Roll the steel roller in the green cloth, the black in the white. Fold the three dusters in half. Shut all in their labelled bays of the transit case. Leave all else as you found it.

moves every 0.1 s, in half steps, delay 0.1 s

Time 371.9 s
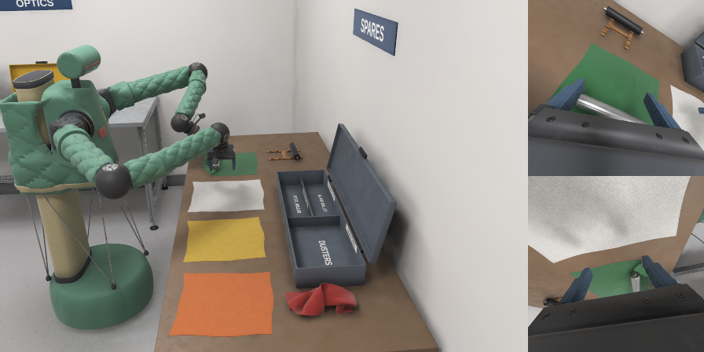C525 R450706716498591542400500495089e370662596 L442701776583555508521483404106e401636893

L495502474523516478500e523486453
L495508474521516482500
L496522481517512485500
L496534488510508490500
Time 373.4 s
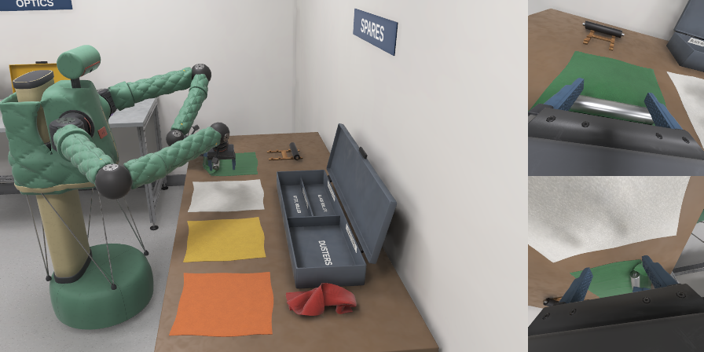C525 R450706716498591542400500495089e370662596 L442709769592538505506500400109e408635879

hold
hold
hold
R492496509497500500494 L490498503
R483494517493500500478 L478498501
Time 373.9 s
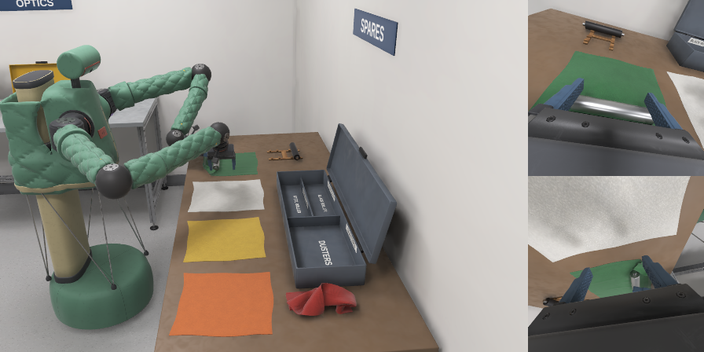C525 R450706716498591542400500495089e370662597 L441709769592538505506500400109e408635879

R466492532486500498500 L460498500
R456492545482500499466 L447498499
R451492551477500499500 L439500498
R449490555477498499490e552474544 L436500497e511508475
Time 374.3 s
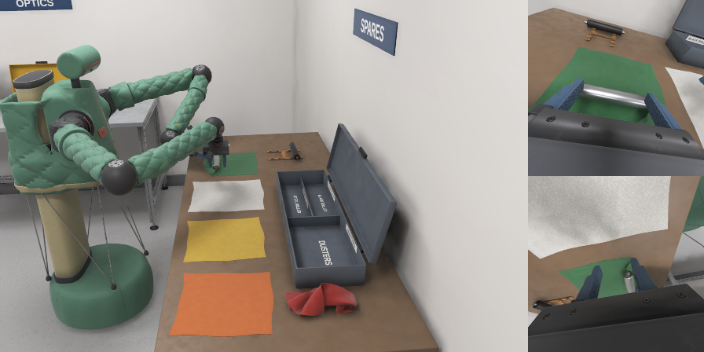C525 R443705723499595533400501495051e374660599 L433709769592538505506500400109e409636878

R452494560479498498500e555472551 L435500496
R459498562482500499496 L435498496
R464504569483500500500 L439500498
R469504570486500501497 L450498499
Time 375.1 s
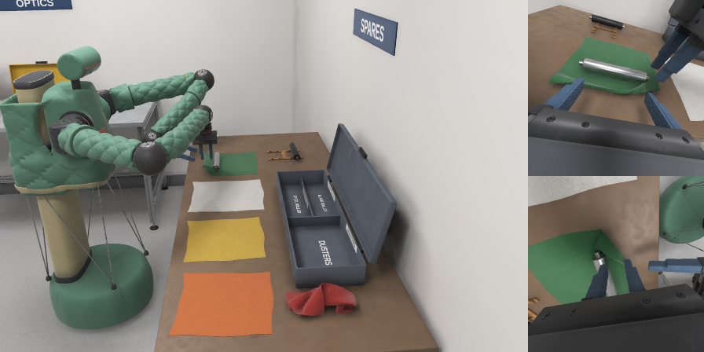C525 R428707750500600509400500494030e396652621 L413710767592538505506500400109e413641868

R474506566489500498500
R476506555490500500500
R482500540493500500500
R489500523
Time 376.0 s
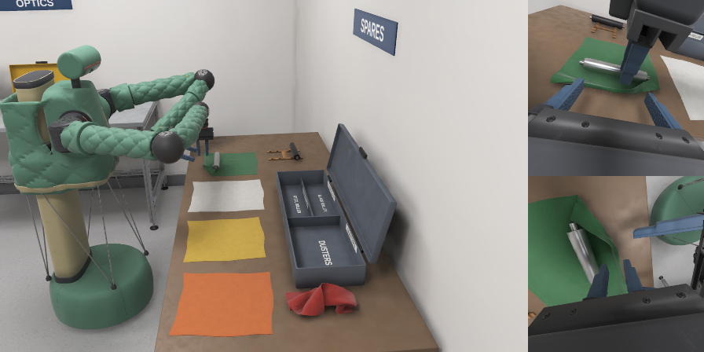C525 R423709765500600500400500494027e408649640 L413710767592538505506500400109e413640867

R498508504
R499520508
R499530513
R498534511
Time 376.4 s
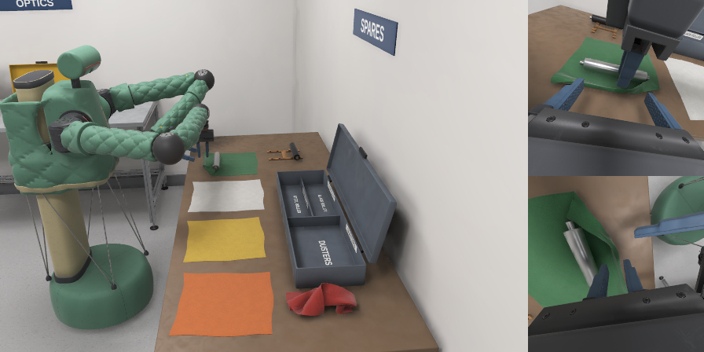C525 R423712765499600500400500494027e408650641 L413710767592538505506500400109e413640868

R499536508
R498534504e504518509
R498530501
R498518501
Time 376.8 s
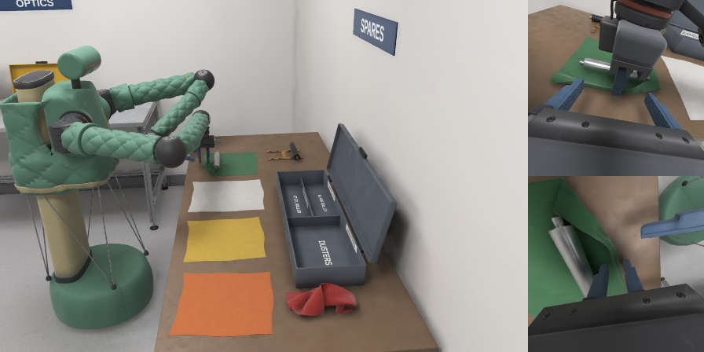C525 R423720767500600500400500494027e409654642 L413710767592538505506500400109e413641868

R498510501500500500493
R500504503
R501500502499500498493
R504498502
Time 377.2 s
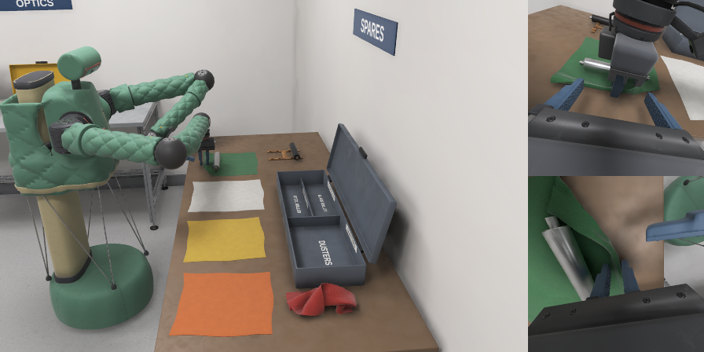C525 R423722767500600500400500494013e410656642 L413710767592538505506500400109e413641868

R504498502500500500493
R506498501500500500493
R507500500500500500495
hold
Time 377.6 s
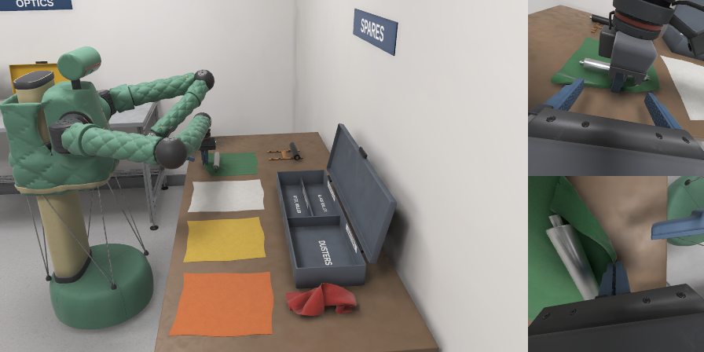C525 R425722767500600500400500494003e410656643 L413710767592538505506500400109e413641868

hold
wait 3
R500496500
R500490500500500503500
R501482502499500506500
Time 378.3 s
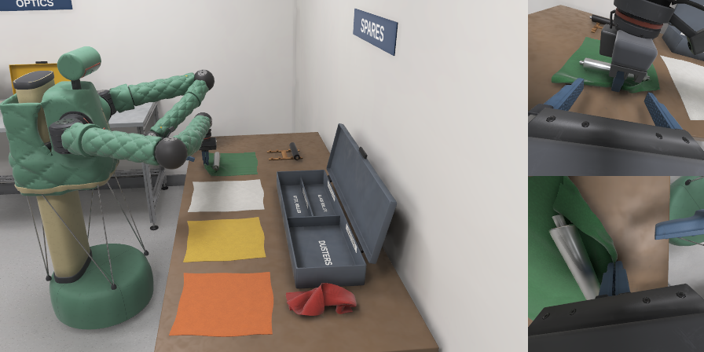C525 R425722767500600500400500494002e410656643 L413710767592538505506500400109e413641868

R501476502499500506500
R506474501500500510500
R507472500498500514500
R510476500499500518500
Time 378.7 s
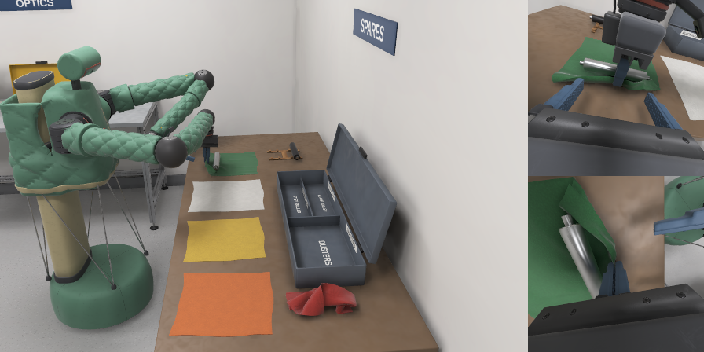C525 R426718767493600500400493494002e410655643 L413710767592538505506500400109e413641868

R511478502499500518500
R515482504499500518500
R518484504499500518500
R517486503500500520500
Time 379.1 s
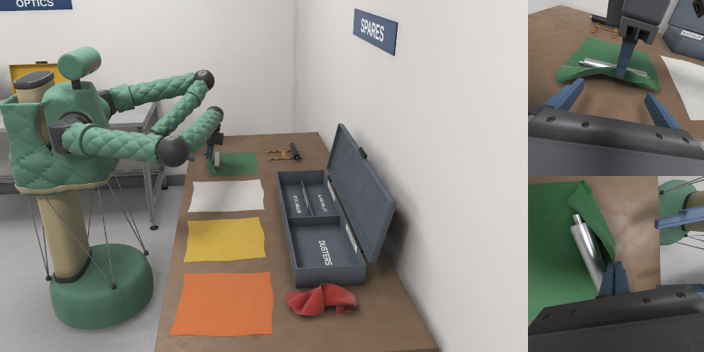C525 R430714767480598499402480494002e411655645 L413710767592538505506500400109e413641868

R518488501498500521500
R520490503498500521500e511510522
R520492503498500521500
R520494503499500518500
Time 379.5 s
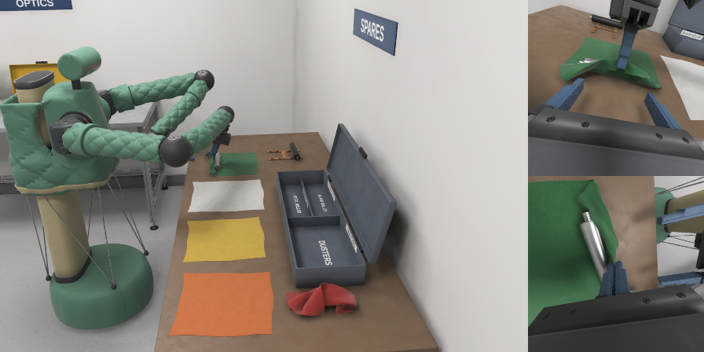C525 R435712767464593498407464495002e413656649 L413710767592538505506500400109e413641868

R520496503499500518500
R521498502500500520500
R521500502498500521500
R521500502497500520500
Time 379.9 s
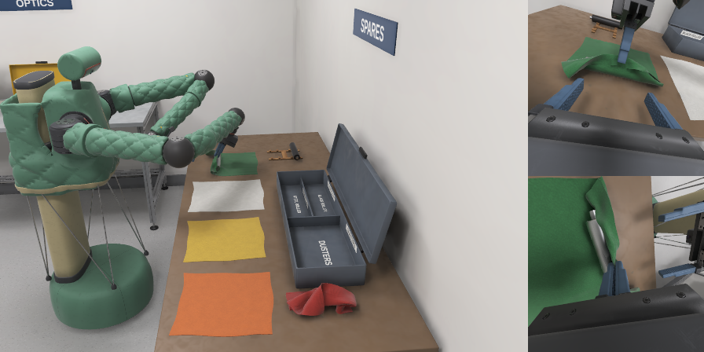C525 R439712767450587498413450495002e415660654 L413710767592538505506500400109e413641868

R520502503497500517500
R518504501499500516500
R516504501499500513500
R514504502500500510500
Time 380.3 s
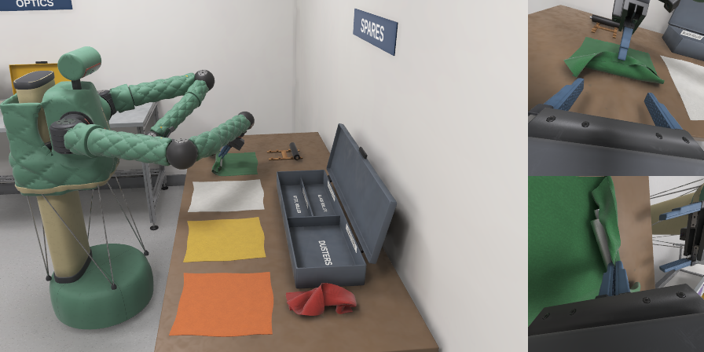C525 R444713768441580497420440495002e417663658 L413710767592538505506500400109e413641868

R511504502499500508500e509512526
R508504501500500507500e507506520
R508502501501500504500e507508520
R506502501500500503500
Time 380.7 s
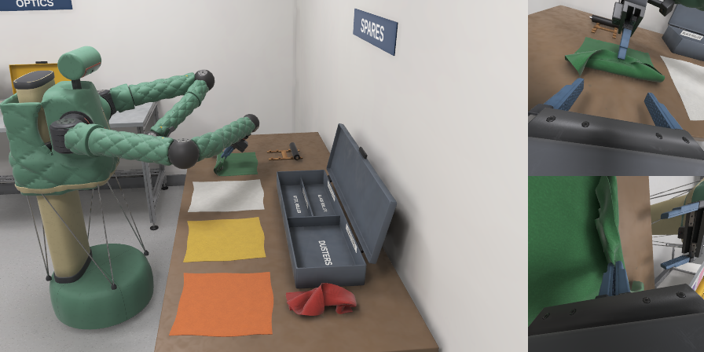C525 R446714768437577497423437495002e417663660 L413710767592538505506500400109e413641868

hold
hold
hold
hold
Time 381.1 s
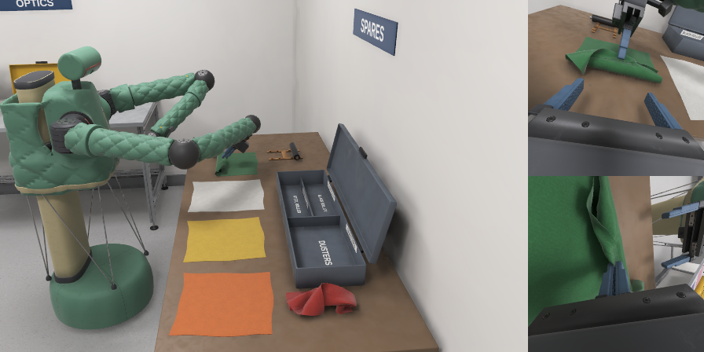C525 R447715768436577496423436495002e418664661 L413710767592538505506500400109e413641868

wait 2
L502500503
L508504507501500502500
L513510511500500503500
L515512514499500506500
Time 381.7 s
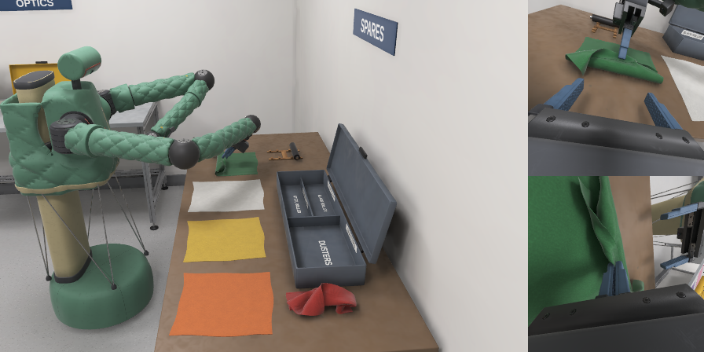C525 R447715768436577496423436495002e418664661 L414711768592538505506500400109e412641869

L517514517
L519514516501500504500
L519516516499500506500
L519514516499500506500
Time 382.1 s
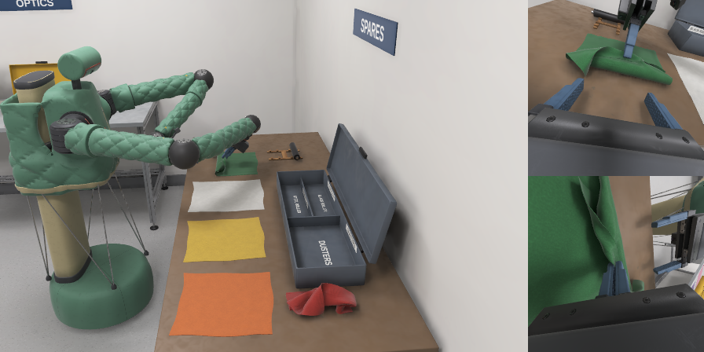C525 R447715768436577496423436495002e418664661 L418714771591542505506500400109e410642876

L519514516
L519512513500500503500
L523508511501500504500
L526504508
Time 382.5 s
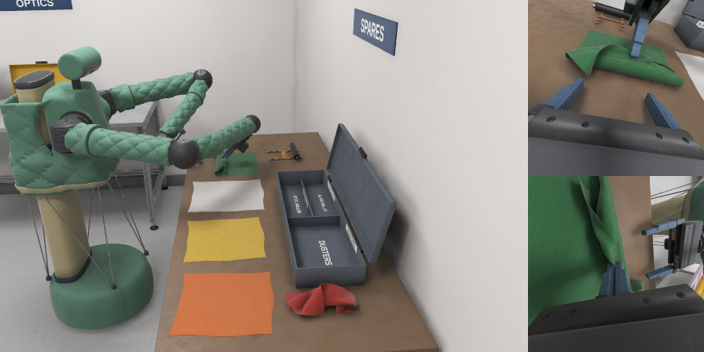C525 R447715768436577496423436495002e418664661 L422717774590544505506500400109e408643880

L528500504
L528500501
L528498501
L528496501
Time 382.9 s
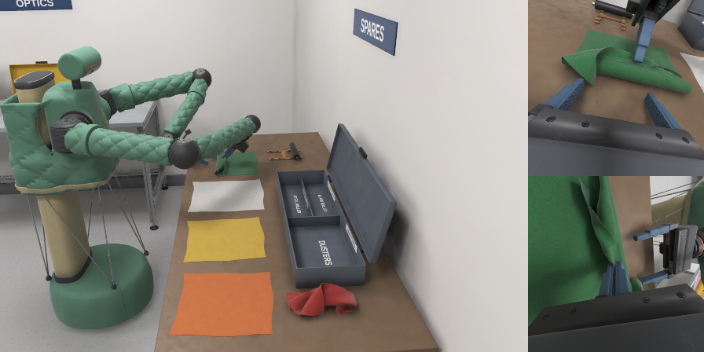C525 R447715768436577496423436495002e418664661 L428718775589545505506500400109e407642883

L526490501
L526486501499500498500
L524482499e495488506
L520478497500500497500
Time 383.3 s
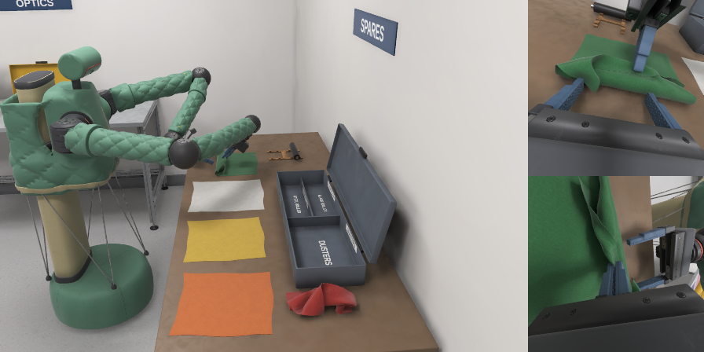C525 R447715768436577496423436495002e418664661 L435717776589545505506500400109e406641885

L519474496501500494500
L519474496
L522478493501500494500
L524484492500500493500
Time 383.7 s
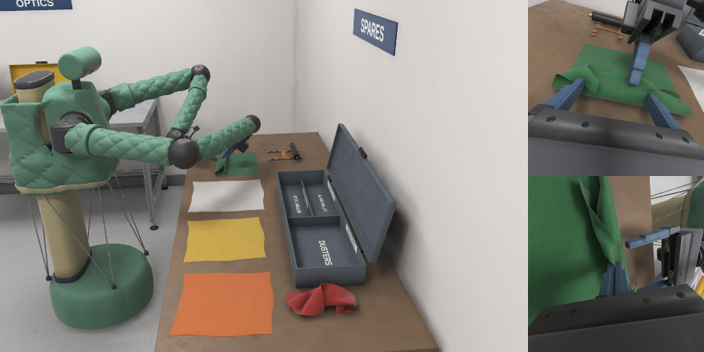C525 R447715768436577496423436495002e418664661 L440713775590543505506500400109e405637885

L525490489500500493500
L525496489500500493500
L517504493
L509510496
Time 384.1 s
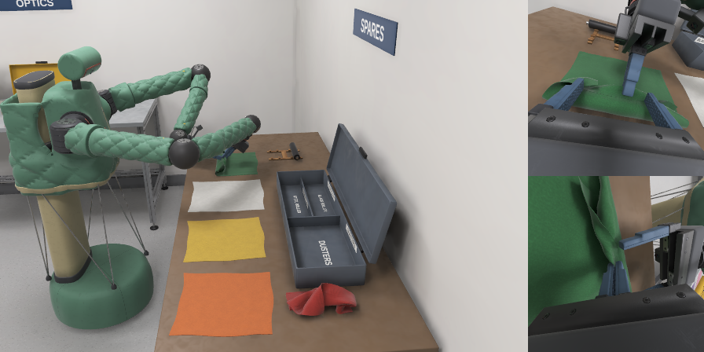C525 R447715768436577496423436495002e418664661 L445711773592538506506500400109e406637883

L503508498
L499504498
hold
hold
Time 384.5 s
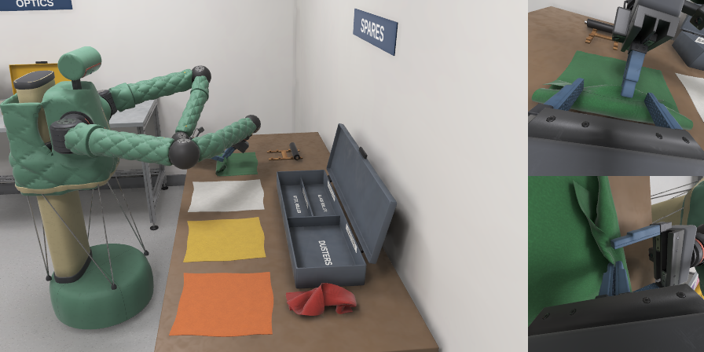C525 R447715768436577496423436495002e418664661 L447713773592538505506500400109e407638883

hold
hold
hold
hold
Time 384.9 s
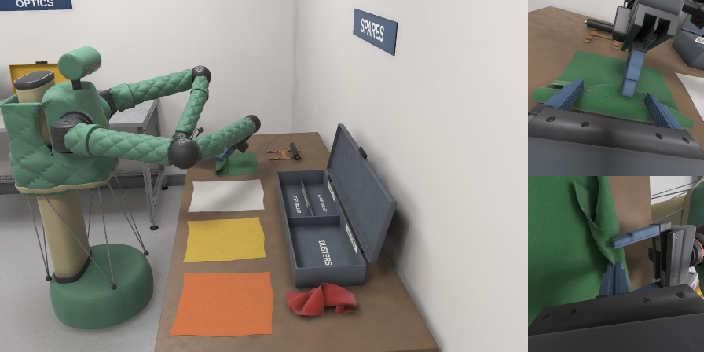C525 R447715768436577496423436495002e418664661 L446713773592538505506500400109e407638882

L499500498
R497498500500500500511 L499502498
R500498500
R500496500500500500516
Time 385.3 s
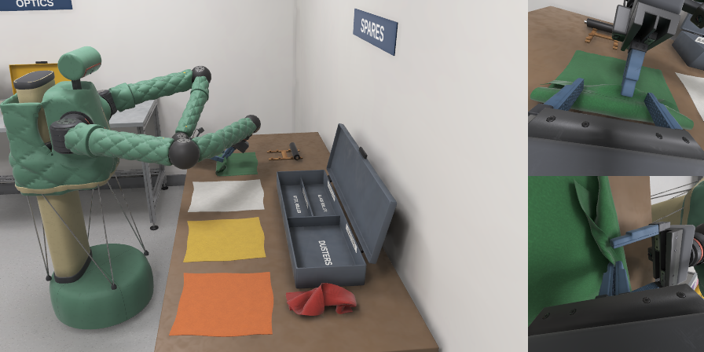C525 R447715768436577496423436495002e418664661 L447713773593538505506500400109e407638882

R503494500e505496514
R507492500e507484517
R514486502e508480521 Le502502499
R520482503e508482524 L498500501
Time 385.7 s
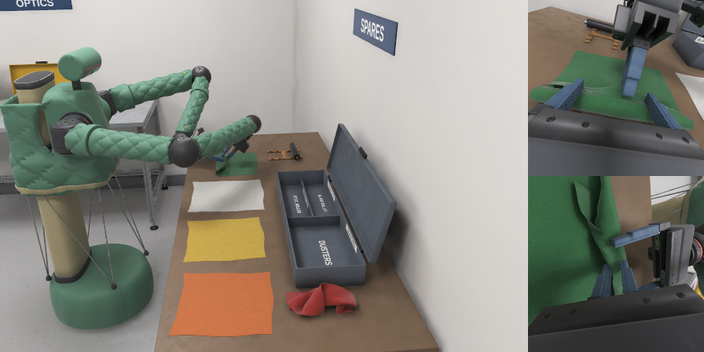C525 R448714768436577496424436495018e418662662 L447713773593537505506500400109e407639882

R528482501500500497500e508486524 L504502502
R537482500501500494500e509490528 L511502502
R541482502500500493500e510492530 L513502501
R540482503500500493500 L514502502
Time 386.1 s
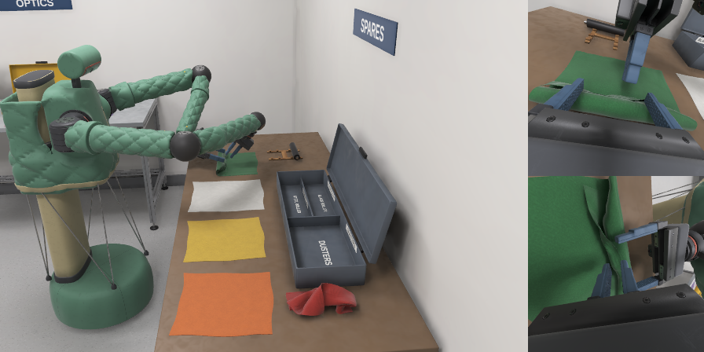C525 R454711768437578497422437495018e419656665 L448714773593537505506500400109e407638882

R540478503501500492500 L516504501
R536488501500500493500 L516506501
R527486500500500493500 L513502501
R517490503 L513502501
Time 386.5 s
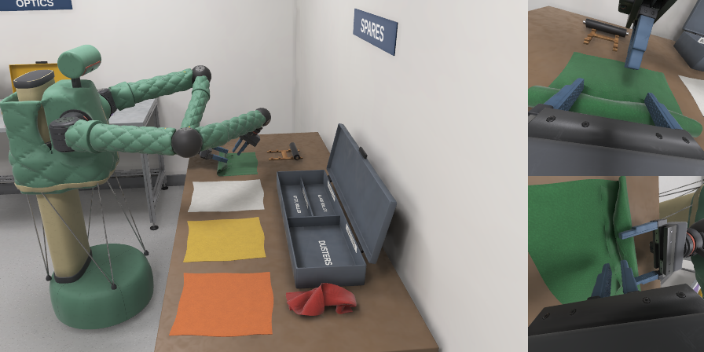C525 R463708769441581497419441495018e420654669 L452715773593538505506500400109e407638882

R506494501 L513502501
L516504501
L516504501
L513502501
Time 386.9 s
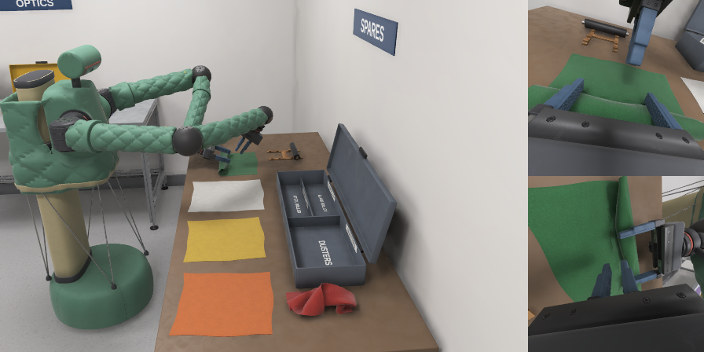C525 R465707769442582497418442495018e420654670 L455715773593538506506500400109e407638882

L507502500
hold
hold
hold
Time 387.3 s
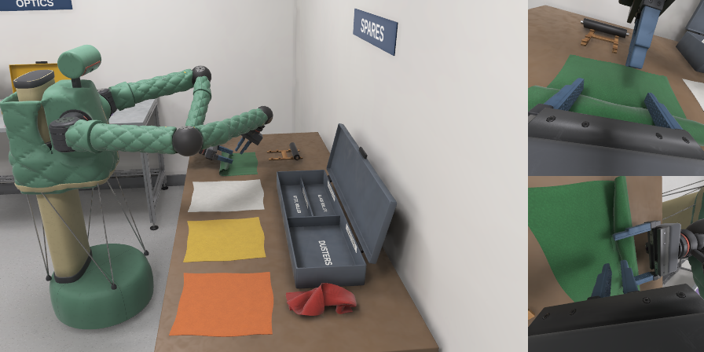C525 R465707769443582497418442495018e420654670 L457716773592538506506500400109e407638883

hold
hold
R499496498
R498496497
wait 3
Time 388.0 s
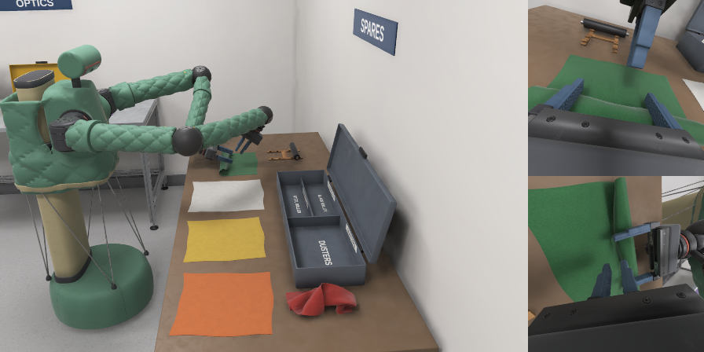C525 R465707769443582497418442495018e420654669 L457716773592538505506500400109e407638883

L503500500
L511502502
L516502501
L516502501
L516502501
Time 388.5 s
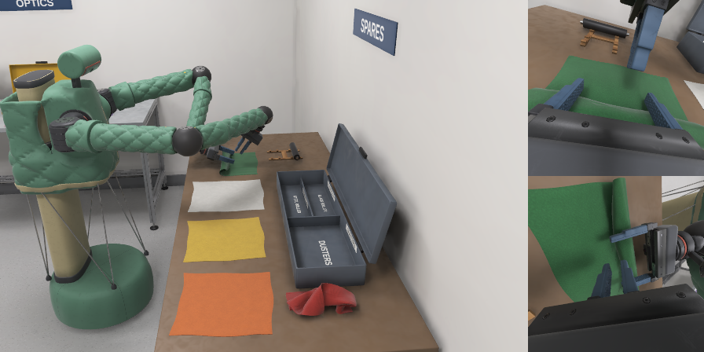C525 R465707769443582497418442495018e420654669 L459716774592538506506500400109e407639883

L516502501
L516502501
L516502501
L516502501
